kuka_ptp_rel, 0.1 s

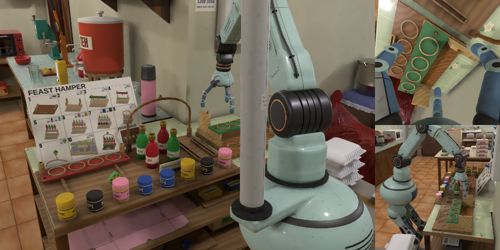R joints 20 30 94 3 48 -20, 488 -181 176, 1 -1 -100, 100 -4 1, 132, tips 0 -74 146, 64 37 146, -64 37 146. Torso joints 282. Base. Camera -491 666 634, 75 -52 -40, -56 -83 3

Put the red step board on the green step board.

PTP_REL {A1 -2.71, A2 -0.70, A3 1.16, A4 -0.47, A5 -0.58, A6 2.98}
GRIP(132.5)
